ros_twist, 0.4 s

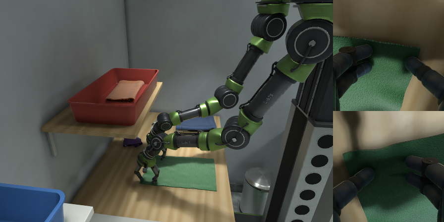R 592 -95 21, -12 0 -99, -99 4 12, 38, tips 0 -27 145, 12 29 146, -12 28 147. L 607 92 20, -2 0 -100, 100 3 -2, 41, tips 0 30 145, 12 -28 147, -12 -28 147. Base. Camera 392 937 806, 13 -89 -43, -99 -14 0

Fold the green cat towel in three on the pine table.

right_twist: {linear: {x: 0.021, y: 0.000, z: 0.000}, angular: {x: 0.00, y: 0.00, z: 0.00}}
right_gripper: {position: 0.045}
right_thumb: {thumb_x: 0.000, thumb_y: -0.007, thumb_z: 0.002}
right_index: {index_x: 0.000, index_y: 0.000, index_z: 0.000}
right_middle: {middle_x: 0.000, middle_y: 0.000, middle_z: 0.000}
left_twist: {linear: {x: 0.001, y: -0.002, z: 0.002}, angular: {x: 0.00, y: 0.00, z: 0.00}}
left_gripper: {position: 0.042}
left_thumb: {thumb_x: 0.000, thumb_y: 0.000, thumb_z: 0.000}
left_index: {index_x: 0.000, index_y: 0.000, index_z: 0.000}
left_middle: {middle_x: 0.000, middle_y: 0.000, middle_z: 0.000}
cmd_vel: {linear: {x: 0.000, y: 0.000}, angular: {z: 0.000}}
